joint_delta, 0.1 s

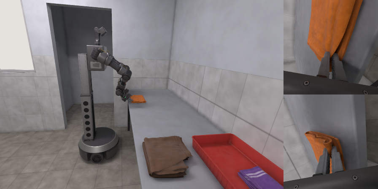R joints 60 -2 -144 87 -42 -85 95, 458 -99 22, 84 0 -55, -55 0 -84, 6. L joints 60 -2 -145 87 -44 -85 98, 461 104 22, 84 0 -54, -54 0 -84, 7. Torso joints 910. Base. Camera 310 -1749 638, 16 94 -30, 99 -15 4

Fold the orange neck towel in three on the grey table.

R496503504503498494498498 L496503505503498495498498
